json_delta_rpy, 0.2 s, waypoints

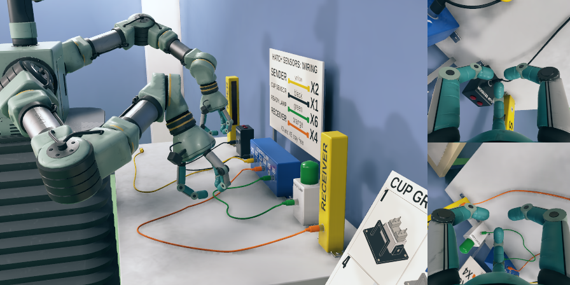R 435 -412 142, 39 -20 -90, -40 84 -35, 34, tips 0 -25 133, 21 12 132, -21 12 133. L 587 219 99, 23 -2 -97, -97 0 -23, 20, tips 0 18 132, 16 -9 133, -16 -9 133. Base. Camera 242 -1378 530, 19 94 -27, 98 -20 -3

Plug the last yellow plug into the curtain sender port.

{"right": {"position": {"x": 0.2, "y": 0.3, "z": -0.1}, "thumb": {"thumb_x": 0.0, "thumb_y": 0.1, "thumb_z": 0.0}, "index": {"index_x": 0.0, "index_y": 0.1, "index_z": -0.1}, "middle": {"middle_x": -0.1, "middle_y": 0.1, "middle_z": -0.1}}, "left": {"position": {"x": 20.5, "y": 47.2, "z": -15.7}, "rotation": {"roll": 1.0, "pitch": 3.8, "yaw": -0.1}, "index": {"index_x": 0.1, "index_y": 0.1, "index_z": -0.3}, "middle": {"middle_x": 0.6, "middle_y": 0.4, "middle_z": -0.4}}, "base": {"forward": 0.1, "left": 0.0, "turn_left": 0.0}}
